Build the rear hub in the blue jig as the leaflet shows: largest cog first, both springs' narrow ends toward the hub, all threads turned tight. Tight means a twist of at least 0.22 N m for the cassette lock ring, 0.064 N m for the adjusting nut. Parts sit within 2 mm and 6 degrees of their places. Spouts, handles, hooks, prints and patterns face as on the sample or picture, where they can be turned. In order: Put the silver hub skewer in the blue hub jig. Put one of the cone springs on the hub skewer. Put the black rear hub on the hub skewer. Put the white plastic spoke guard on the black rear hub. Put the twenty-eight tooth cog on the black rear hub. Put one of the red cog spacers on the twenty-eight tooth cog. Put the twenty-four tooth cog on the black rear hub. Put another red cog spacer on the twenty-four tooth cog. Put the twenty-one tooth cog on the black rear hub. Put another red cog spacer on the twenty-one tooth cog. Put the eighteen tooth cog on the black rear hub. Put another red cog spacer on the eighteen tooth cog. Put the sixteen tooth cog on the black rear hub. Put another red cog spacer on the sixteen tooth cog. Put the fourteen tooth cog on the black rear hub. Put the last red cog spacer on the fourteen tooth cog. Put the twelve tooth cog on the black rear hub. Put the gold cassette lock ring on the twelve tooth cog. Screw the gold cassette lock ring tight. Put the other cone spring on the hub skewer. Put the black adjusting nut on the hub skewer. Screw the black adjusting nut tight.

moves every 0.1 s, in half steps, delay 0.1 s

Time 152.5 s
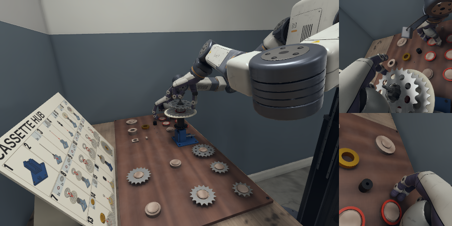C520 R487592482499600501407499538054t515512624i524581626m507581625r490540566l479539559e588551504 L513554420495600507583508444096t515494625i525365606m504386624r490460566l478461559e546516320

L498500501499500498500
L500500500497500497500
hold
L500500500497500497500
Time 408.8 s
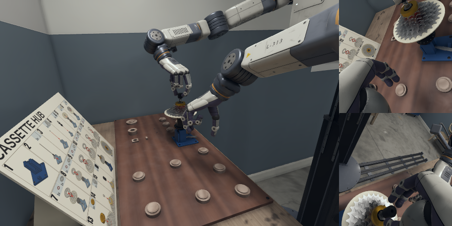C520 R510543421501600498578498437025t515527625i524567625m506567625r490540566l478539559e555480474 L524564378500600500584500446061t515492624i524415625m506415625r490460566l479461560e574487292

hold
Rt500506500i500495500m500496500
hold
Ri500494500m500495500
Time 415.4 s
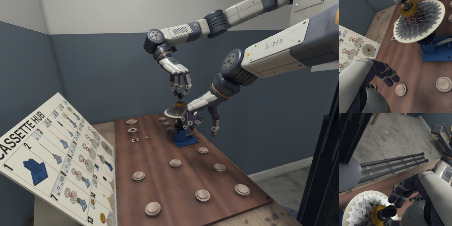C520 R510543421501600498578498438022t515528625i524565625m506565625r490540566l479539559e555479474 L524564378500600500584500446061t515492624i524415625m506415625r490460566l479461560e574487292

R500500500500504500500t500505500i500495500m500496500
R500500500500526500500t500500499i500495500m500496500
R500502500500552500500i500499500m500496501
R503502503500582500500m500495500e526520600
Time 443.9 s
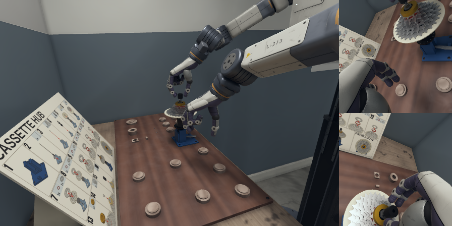C520 R510544421499600501401499511026t515527624i524567625m506568626r490541564l478541556e567491496 L524564378500600500584500446061t515492624i524415625m506415625r490460566l479461560e574487292

R499500498497388500500e504440561
R500498500497400500500r500499501
R498498501497412500500l501499501
R498500501497422500500
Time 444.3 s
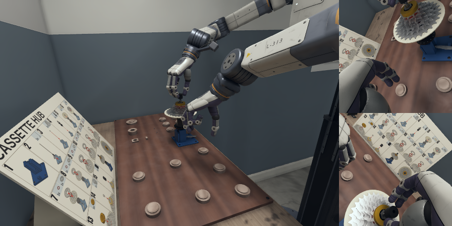C520 R510544421499600500421499439025t515527624i523567625m506567625r490541566l478541558e567479508 L524563378500600500584500446061t515492624i524415625m506415625r490460566l479461560e574486292

R496500501498428501500e481462493
R497500500498434501500l500499501
R497498500500432500500
R502500499499422498500
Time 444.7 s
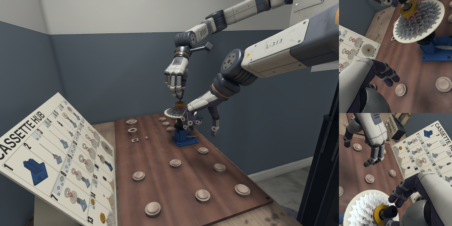C520 R510544421499600499461499408025t515527624i523567625m506567625r490540566l479539559e564472508 L524564378500600500584500446061t515492624i524415625m506415625r490460566l479461560e574487292

R502498499499410498500
R502500499497398500500
R499500498498388501500
R497500497500396500500
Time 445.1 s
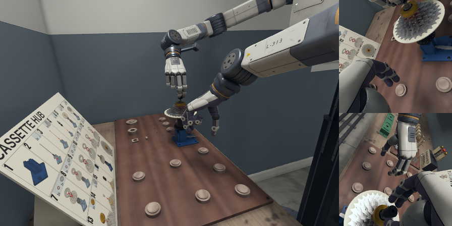C520 R510543421500600498520498402025t515527624i523567625m506567625r490540566l478539560e561478497 L524563378500600500584500446061t515492624i524415625m506415625r490460566l479461560e574487292

R497500497500410500500
R500500500501440502500
R500500503501472502500
hold
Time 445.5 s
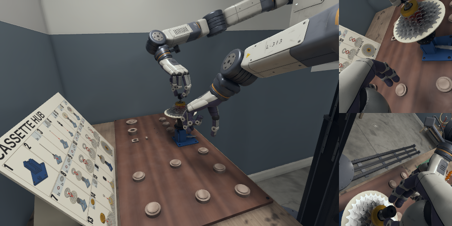C520 R510544420501600497572497431025t515527624i523567625m506567625r490540566l478539560e555477477 L524564378500600500584500446061t515492624i524415625m506415625r490460566l479461560e574487292

hold
hold
hold
R500500497t500501500i500499500m500499500
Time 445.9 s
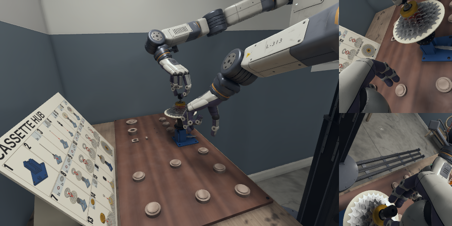C520 R510544421501600498574498433025t515527624i523567625m506567625r490540566l478539560e555477476 L524564378500600500584500446061t515492624i524415625m506415625r490460566l479461560e574487292

Rt500505500i500495500m500495500
Rm500495500
Rt500505500i500495500m500495500
R498500501500504500500t501500500i500495500m500495500
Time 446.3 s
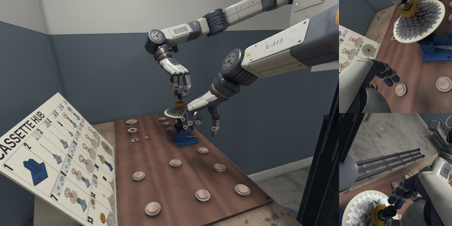C520 R510543421501600498574498433018t515530624i523563625m506563625r490540566l478539560e554477476 L524564378500600500584500446061t515492624i524415625m506415625r490460566l479461560e574487292

R500500500500526500500i500495500m500495500e505502535
R502502499500552500500i500499500m500494500
R503502503500580500500i500501500m500497500e525506599
R503500503500596500500t501507499i500498499m500499499r500500499l501500499
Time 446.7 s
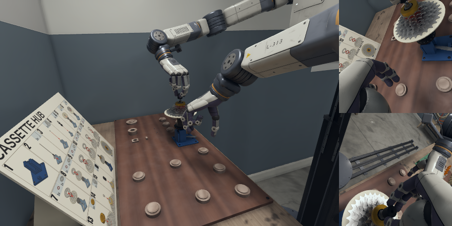C520 R510544421501600498562498421015t515529625i524559626m506558626r490540566l478539560e556477483 L524564378500600500584500446061t515492624i524415625m506415625r490460566l479461560e574487292

R503498503500602500500t501508498i499495499r500500497l501500497
R500498500500602500500m500497498
R499498498498592501500m500495498r500500497l501500497e523474565
R499498498498580501500t501505499r500500497
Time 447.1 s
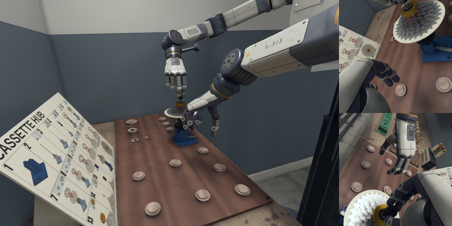C520 R510544421500600499499499400013t514531624i524560626m507558626r490540564l479539557e563477502 L524564378500600500584500446061t515492624i524415625m506415625r490460566l479461560e574487292

R500498500498572501500l500501498e510476531
R501498502500570500500r500501498
R503500500499572498500t502505499i500497499m499498499l500501499
R502500499500574500500t502506499r500501499
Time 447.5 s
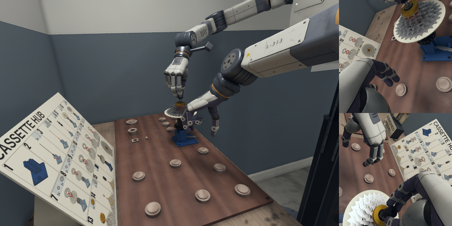C520 R510544421499600499449499414013t514530624i523559626m507557625r490540561l479540555e565473509 L524564378500600500584500446061t515492624i524415625m506415625r490460566l479461560e574486292

R499500498500582500500m499497499r500501499
R499498498500594500500t502507499
R499500498500604500500i499496499
R500500497501610502500l500500499
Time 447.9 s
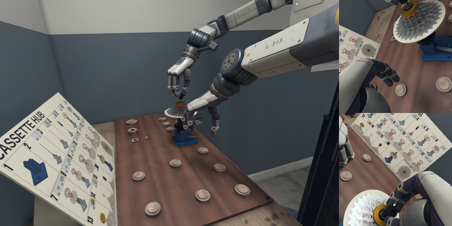C520 R510544421500600499411499454012t514531625i524559626m506557626r490541560l479540554e567480507 L524564378500600500584500446061t515492624i524415625m506415625r490460566l479461560e574487292

R500500497501612502500r499501499e486552415
R500500497503612500500
R500500500502600499500
R502500499502582499500e489524418
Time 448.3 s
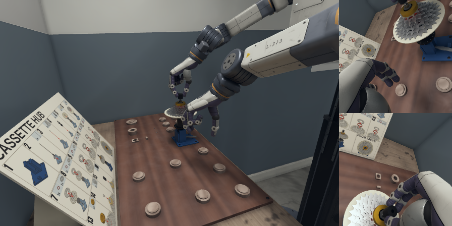C520 R510544421498600500404499528012t514531625i524559626m506557626r490542559l478540553e565491492 L524564378500600500584500446061t515492624i524415625m506415625r490460566l479461560e574487292

R502500499502554499500
R502500499
hold
hold
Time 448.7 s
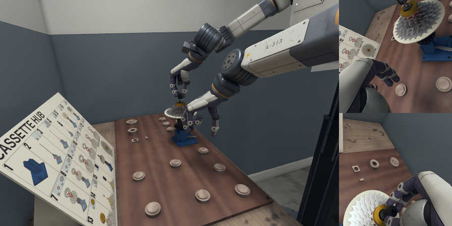C520 R510544421499600500423499563012t515531625i524559626m506557626r490542559l478540553e564495481 L524564378500600500584500446061t515492624i524415625m506415625r490460566l479461560e574487292

hold
Rt501504499i499497499m500498499
R502500499500502500500t500501500i500499500m500499500
Rt500498500i500502500m500502500
R500500500500500500500t500496500i500504500m500504500
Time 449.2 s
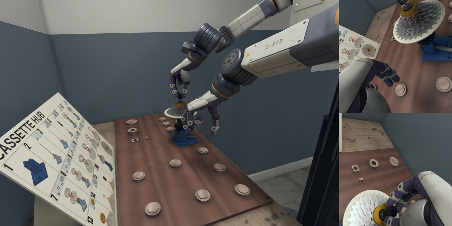C520 R510544421499600501423499564013t514530625i524559626m506557626r490542559l478540553e564495481 L524564378500600500584500446061t515492624i524415625m506415625r490460566l479461560e574487292

Rt500494500i500508500m500509500r500500501l500500501
R500500500500496500500t500497499i500507499m500509499r500498503l500500502
R500500500500480500500i500504499m500506499r500499505
R500500500500458500500t501501500m500502500r500499505l500500502
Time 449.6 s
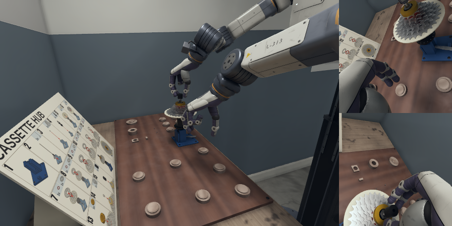C520 R510544421499600501422499563025t514525625i524566626m506565626r490541560l478540554e564495481 L524564378500600500584500446061t515492624i524415625m506415625r490460566l479461560e574487292

R500500503500436500500i500499500m501499500r500500502e504478564
R501500502500422500500r500500502l500500502
R500500503500426500500t500501500
R501500502500440500500l501500502
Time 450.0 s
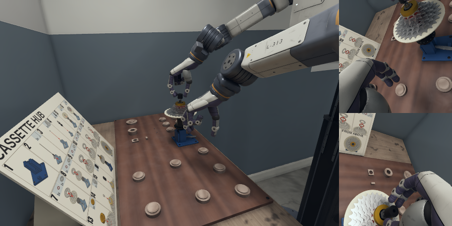C520 R510544421499600501404499528026t515526625i524567625m506567625r490540564l478540556e565491492 L524564378500600500584500446061t515492624i524415625m506415625r490460566l479461560e574487292

R500500500500466500500r500500501
hold
Rl500499501
hold
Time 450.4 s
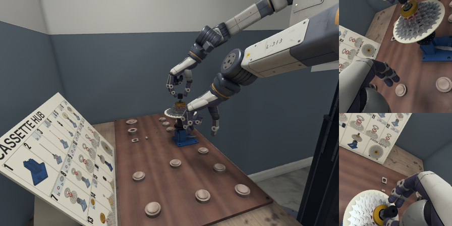C520 R510544421498600501400498500025t515527625i524567625m507567625r490540566l478540558e566489499 L524564378500600500584500446061t515492624i524415625m506415625r490460566l479461560e574487292

hold
Rl501500501
hold
R501500502
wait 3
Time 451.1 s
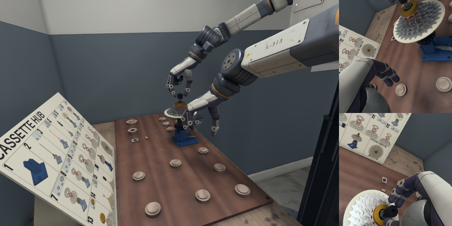C520 R510544421498600500400498501025t515527625i524567625m507567625r490540566l479539560e567489499 L524564378500600500584500446061t515492624i524415625m506415625r490460566l479461560e574487292

Rt500506500i500495500m500495500
hold
Ri500495500m500495500
Rt500505500i500495500m500495500
Rt500500499i500495500m500495500
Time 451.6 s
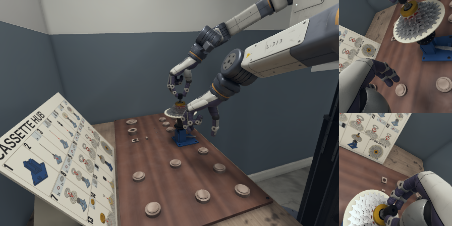C520 R510544421498600500400498501015t515532625i524562625m507562625r490540566l479539560e567489499 L524564378500600500584500446061t515492624i524415625m506415625r490460566l479461560e574487292

Rt500506498i499498499m499498499
Rt502519493i498493497m499493496r500500497l500500498
Rt503530488i497489495m499489494
Rt504531486i498486494m499487493r500500497l501500497
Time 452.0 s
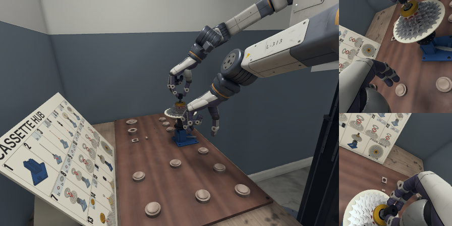C520 R510544421498600500400498501012t515533624i524560625m506560625r490540565l479539559e567489499 L524564378500600500584500446061t515492624i524415625m506415625r490460566l479461560e574487292

R500500500t504529487i498485494r500500497
Rr500500497l501501498
Rt503527488m500487494r500500497l500500498
Rr500500497l500500498
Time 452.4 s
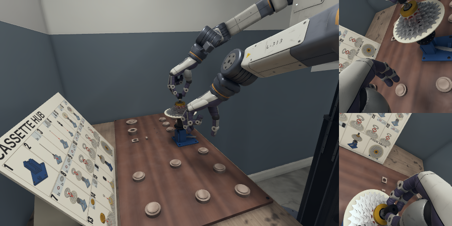C520 R510544421498600500400498501009t516535623i525560625m505559624r490540562l479540556e567489499 L524564378500600500584500446061t515492624i524415625m506415625r490460566l479461560e574487292

R500500500500502500500
R500500500500514500500t502527488r500501497l500501498e495498491
R500500500500528500500
R499498498500544500500
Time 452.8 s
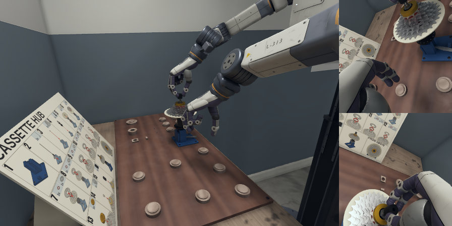C520 R510544421498600500400498507009t516535623i525559625m505559625r490541558l478540553e566489498 L524563378500600500584500446061t515492624i524415625m506415625r490460566l479461560e574487292

R499500498500554500500r500501498l500501498
R499500498500558500500
R500500500500560500500e492516444
R500500500500556500500t501527488r500502499
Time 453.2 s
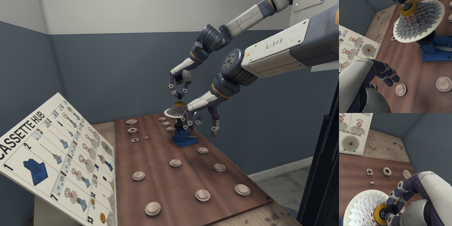C520 R510544421498600501409498542009t516535623i525559625m505559625r490542556l478541551e565493489 L524564378500600500584500446061t515492624i524415625m506415625r490460566l479461560e574487292

R500500500500550500500
R500500500502544499500
R500500500502536499500
R500500500500522500500
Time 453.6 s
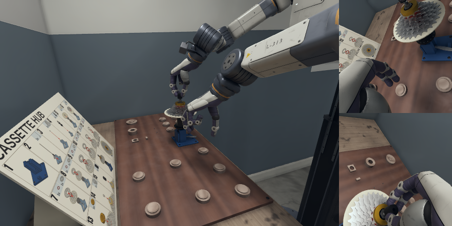C520 R510544421499600501429498570009t515535623i525559625m505560625r490543556l478542551e564495479 L524564378500600500584500446061t515492624i524415625m506415625r490460566l479461560e574487292

hold
hold
Rt501521492i497489496m500490495
Rt500507498i499496499m500496499
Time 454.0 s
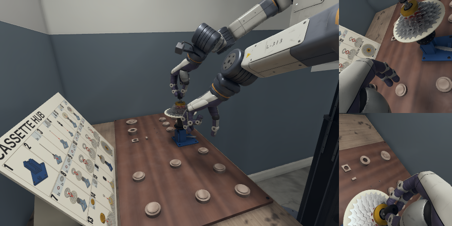C520 R510544421499600501434498575009t515535623i525559625m505560625r490543556l478542551e564496476 L524564378500600500584500446061t515492624i524415625m506415625r490460566l479461560e574487292

Rt500499500i500501500m500501500
R500500500500496500500t500497500i500503500m500503500
R500500500500476500500t500496500i500505500m500505500
R500500500500450500500t500495500i500506500m500506500r500498504l500499504e498484551
R501498502500424500500i499504500m501504500l500499503
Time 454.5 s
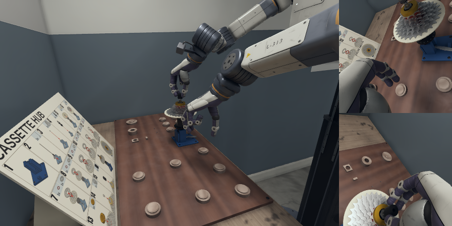C520 R510544421499600501429498571016t515531624i525562625m505563625r490543556l478542551e564496478 L524564378500600500584500446061t515492624i524415625m506415625r490460566l479461560e574487292

R501498504500404500500r500498507l501498506
R501500502499396498500r500500504l500500503e514462598
R500500500499392498500r500500504l500500503
R498498501499394498500l500500502e513450581
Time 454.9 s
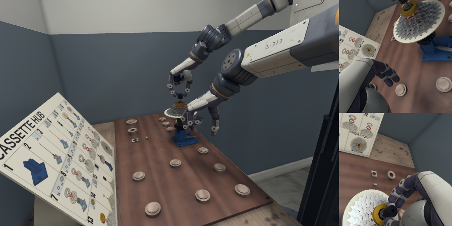C520 R510544421499600501402499518024t515528624i524566625m506566625r490541562l478540557e566490495 L524564378500600500584500446061t515492624i524415625m506415625r490460566l479461560e574487292

R498498501498396501500r500500502
R497498500497400500500
R499500498497408500500r500499501l501500501e490436529
R497498500497418500500r500499501
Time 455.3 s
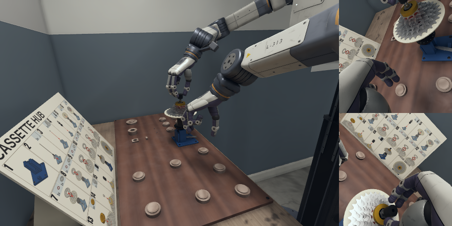C520 R510544421499600500415499448024t515528624i524566625m506567625r490541565l478540558e567480508 L524564378500600500584500446061t515492624i524415625m506415625r490460566l479461560e574487292

R497498500498426501500
R497500500498432501500l500499501
R497500500500434500500
R500500500499430498500
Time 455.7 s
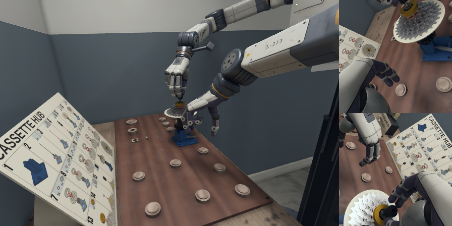C520 R510544421499600499453499412024t515528624i524566625m506567625r490540566l479539559e564471509 L524564378500600500584500446061t515492624i524415625m506415625r490460566l479461560e574487292

R502500499499422498500
R502500499499412498500
R499498498498406501500
R499500498498414501500
